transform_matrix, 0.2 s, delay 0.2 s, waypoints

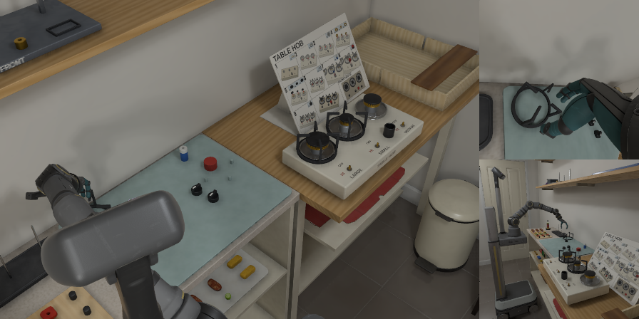R 629 -90 140, 0 0 -100, 63 -78 0, 57, tips 13 4 104, 18 74 105, 3 74 105. Base. Camera -374 312 1159, 53 -53 -66, -73 -69 -3
matrix: 0.779 0.627 0.001 0.629 0.627 -0.779 -0.003 -0.090 -0.001 0.003 -1.000 0.140; gripper: 0.057; thumb: 0.013 0.004 0.104; index: 0.018 0.074 0.105; middle: 0.003 0.074 0.105
base: 0.000 0.000 0.000

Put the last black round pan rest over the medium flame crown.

matrix: 0.780 0.626 0.002 0.633 0.626 -0.780 -0.002 -0.093 0.000 0.003 -1.000 0.080; index: 0.018 0.075 0.105; middle: 0.003 0.073 0.105
